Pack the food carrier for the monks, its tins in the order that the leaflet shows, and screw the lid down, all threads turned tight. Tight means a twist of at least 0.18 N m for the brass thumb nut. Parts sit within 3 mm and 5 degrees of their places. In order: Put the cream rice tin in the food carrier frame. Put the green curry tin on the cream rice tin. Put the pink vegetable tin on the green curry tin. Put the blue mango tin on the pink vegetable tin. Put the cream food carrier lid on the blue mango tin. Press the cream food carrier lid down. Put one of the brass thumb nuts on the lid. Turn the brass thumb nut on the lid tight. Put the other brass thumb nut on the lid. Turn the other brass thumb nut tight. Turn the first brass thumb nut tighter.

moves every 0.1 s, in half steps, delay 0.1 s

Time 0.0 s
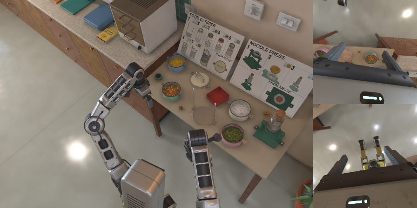C556 R508754343500600500560500420110e510720274 L449756427500600500440500580110e400729382

hold
R500496500 L500496500
R500488500e500488500 L500488500e500488500
R500476500e500472500 L500474500e500472500
R500462500e500460500 L500462500e500462500
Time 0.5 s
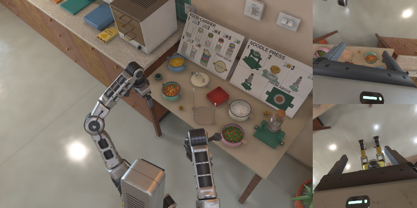C556 R508752343500600500560500420110e510719274 L449754427500600500440500580110e400728382

R500452500e500458502 L500452500e502458500
R500446500e497458504 L500448500e506456499
R500452500e500460502 L500452500e504456499
R500458500e500460500 L500458500e500458500
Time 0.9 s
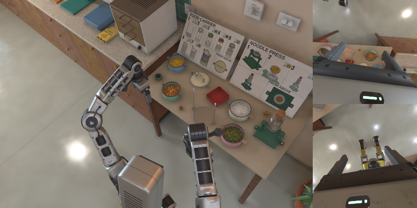C556 R508741343500600500560500420110e510710274 L449744427500600500440500580110e401719382

R500460500e500458500 L500460500e500458500
R500460500e500458500 L500460500e500458500
R500462500e500458500 L500460500e498460500
R500462500e500458500 L500460500e498460500
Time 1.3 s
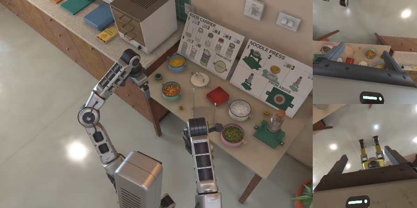C556 R508733343500600500560500420110e510701274 L449735427500600500440500580110e401710382

R500460500e500458500 L500460500e498460500
R500458500e500458500 L500458500e500458500
R500458500e502458500 L500458500e500458500
R500458500e502458500 L500458500e500458500
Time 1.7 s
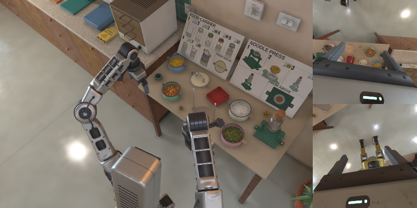C556 R508724343500600500560500420110e510692274 L449726427500600500440500580110e401701382

R500458500e500458500 L500460500e500458500
R500462500e500458498 L500462500e498460500
R500470500e503458496 L500470500e494462501
R500484500e503472496 L500484500e494476501
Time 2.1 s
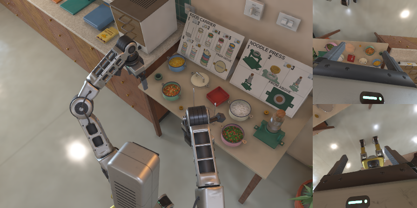C556 R508715343500600500560500420110e510683274 L449718427500600500440500580110e401692382

hold
hold
hold
R500498500
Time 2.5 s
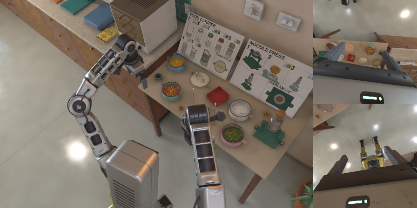C556 R508714343500600500560500420110e511680274 L449717427500600500440500580110e400689382

L500498500
hold
L493502503
L483508505500498500500
L472514510498494498500
L462522512498494498500
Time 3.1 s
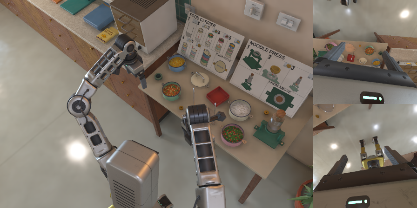C556 R508714343500600500560500420110e510680274 L448717428500600500440500580110e399689382

L451532515496494497500e459520502
L445542516494492497500e453526503
L441552515494492497500e446534506
L442566511492494497500e444544510
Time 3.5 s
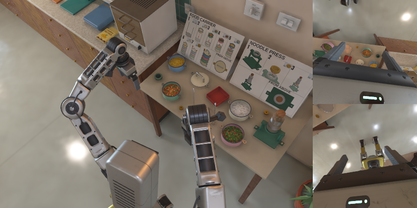C556 R508714343500600500560500420110e511680274 L438724431502600498436503576110e390694383

L448578506490498496500
L457590501490502496500
L470598495488506496500
L488604488487510494500e460576522
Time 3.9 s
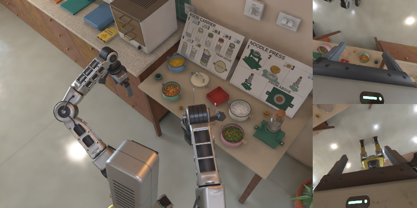C556 R508714343500600500560500420110e511680274 L427740432506599491434510575110e378706385

L509608479489516494500e468584525
L529608468489522494500e481588529
L547604457491528493500e495586532
L563596447493532493500e505588533
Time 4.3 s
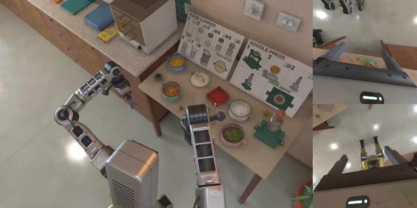C556 R508714343500600500560500420110e511680274 L427761429509598483442519579110e371723390

L574584439495538493500e521580538
L582572430497542493500e538570542
L583562422501544494500e545560539
L580550417505544495500e553552537
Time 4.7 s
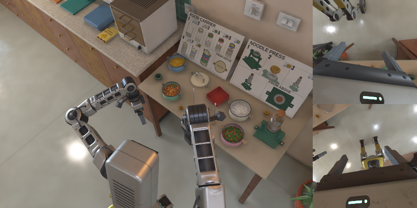C556 R508714343500600500560500420110e511680274 L441781417508597476465525590110e375740398

Re500498500 L574538416507546495500e559538535
L565530417509546495500e564524534
L559522416513548496500e566514532
L547516420515544496500e565506526
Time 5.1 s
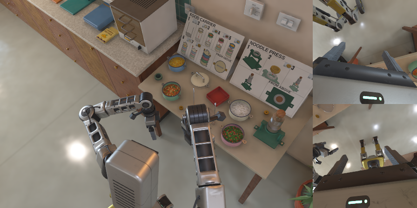C556 R508714343500600500560500420110e510680274 L460791398503598479502521598110e387749406

L533510432515540496500e555500521
L523508441512536498500e556490517
L518506452512532498500e547488513
L512504461512528498500e541486510
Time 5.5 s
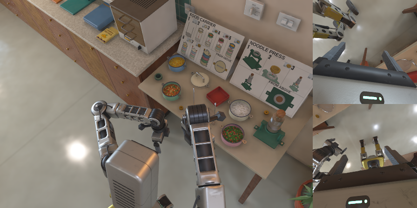C556 R508714343500600500560500420110e510680274 L468794383500599490533510594110e400749411

L507504469510524498500e536488505
L504502476508518499500e530490505
L502502484506512499500e520492503
L502502490504506499500e510492500
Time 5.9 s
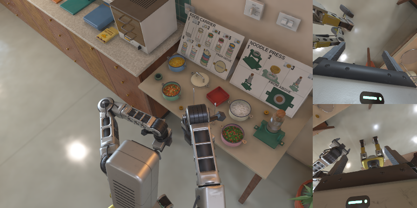C556 R508714343500600500560500420110e510680274 L470795376500600498549502587110e408747413

hold
L500500500500502500500
hold
hold
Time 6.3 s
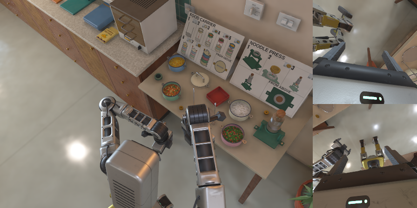C556 R508714343500600500560500420110e510680274 L470795374500600500552500585110e409745413

hold
B500500504
B500500512
B500500522
L498500500 B500500532
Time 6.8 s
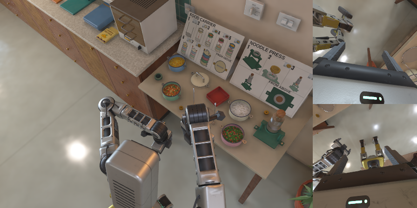C556 R508714343500600500561500420110e511680275 L469795375500600500552500586110e407746412

B500500542
L498500500500498500500 B500500551
R498500502 B500500558
B500500565
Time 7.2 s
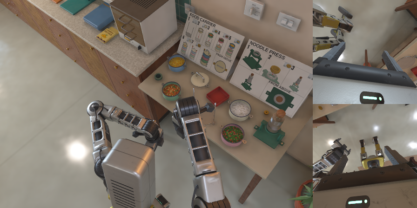C556 R500714351500600500570500429110e512680283 L458795377500600500540500592110e392746407

B500500571
B500500575
B500500578
B500500580
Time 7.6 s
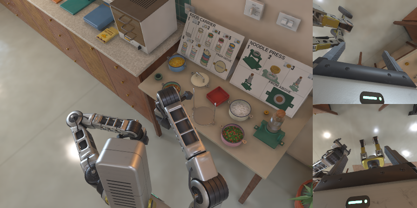C556 R485714361500600500583500445110e511680297 L439795378500600500520500598110e369746394

B500500581
B500500580
B500500578
B500500575
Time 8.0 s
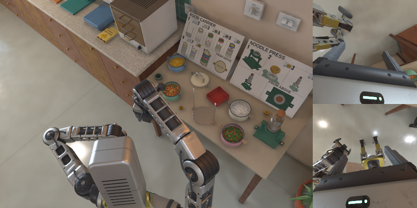C556 R466714369500600500594500466110e506680313 L417795375500600500495500600110e345746373

B500500570
B500500564
B500500558
B500500550
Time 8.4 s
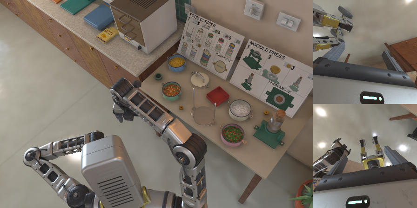C556 R448714372500600500599500487110e499680326 L399795367500600500474500597110e329746350

B500500541
R502500500 B500500531
B500500522
B500500512
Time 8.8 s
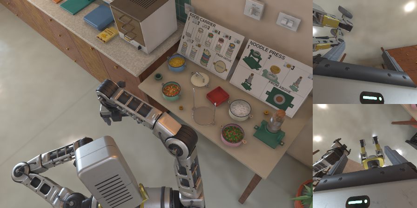C556 R437714372500600500600500500110e494680333 L389795361500600500462500593110e322746335

R502500500 L502500502 B502500504
B508500500
B517500499
L500500502 B526500500
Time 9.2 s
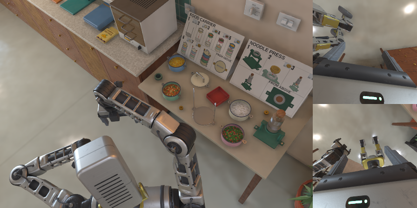C556 R436714373500600500600500502110e493680335 L388795361500600500460500592110e321746334

B534500500
B542500501
B549500501
B555500501
